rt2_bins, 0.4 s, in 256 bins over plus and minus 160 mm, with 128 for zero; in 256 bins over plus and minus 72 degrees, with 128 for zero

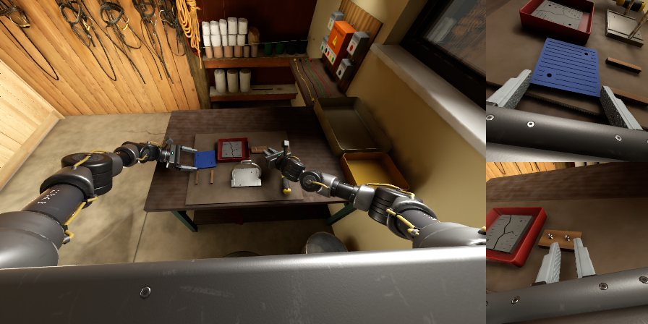R 636 -147 55, 83 33 -46, 37 -93 -1, 21. L 623 220 24, 10 -87 -48, -99 -11 0, 101. Base. Head -2 55. Camera 122 -3 718, 57 -2 -82, -4 -100 0

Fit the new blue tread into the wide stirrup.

0 128 128 127 128 128 128 207 128 128 145 128 128 128 44 128 128 128 128 128
